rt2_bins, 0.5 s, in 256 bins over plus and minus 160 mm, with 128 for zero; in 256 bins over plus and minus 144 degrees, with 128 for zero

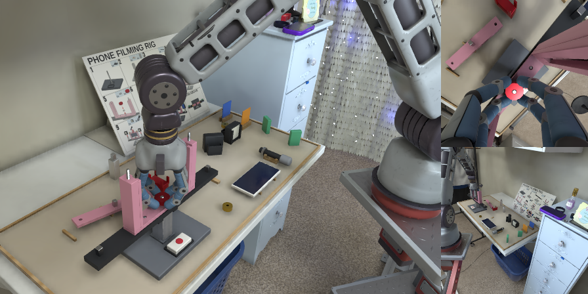R 855 -54 951, -2 -8 -100, -98 19 0, 8, tips 19 -12 146, 18 12 146, -18 12 146, -18 -13 145. Base. Camera 940 519 1429, -28 -80 -52, -96 28 7

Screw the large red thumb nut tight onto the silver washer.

0 128 128 128 128 128 104 255 128 133 126 128 121 124 128 121 125 128 135 125 128 128 128
